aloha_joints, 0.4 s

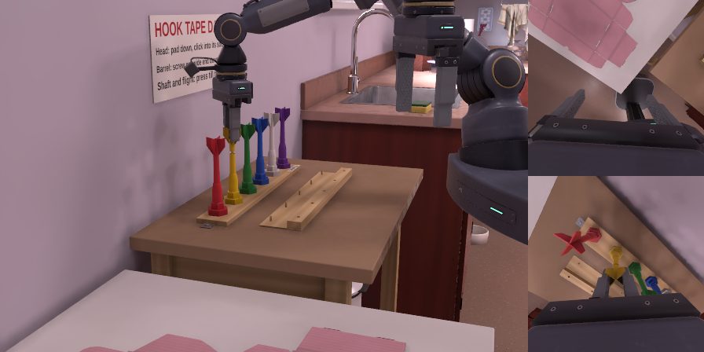R joints -4 50 -18 59 -7 70 -20, 612 -287 1006, 0 0 -100, 25 -97 0, 21. L joints -14 12 -13 93 -18 76 5, 430 271 1139, 0 0 -100, 0 -100 0, 110. Torso joints 571. Camera 781 1034 1266, -17 -95 -26, -98 18 0
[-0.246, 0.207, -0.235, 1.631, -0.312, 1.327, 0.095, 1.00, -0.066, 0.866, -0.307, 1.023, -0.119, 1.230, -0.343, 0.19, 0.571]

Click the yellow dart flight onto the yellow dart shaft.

[-0.247, 0.212, -0.234, 1.623, -0.311, 1.331, 0.095, 1.00, -0.053, 0.896, -0.305, 1.040, -0.117, 1.186, -0.343, 0.00, 0.570]
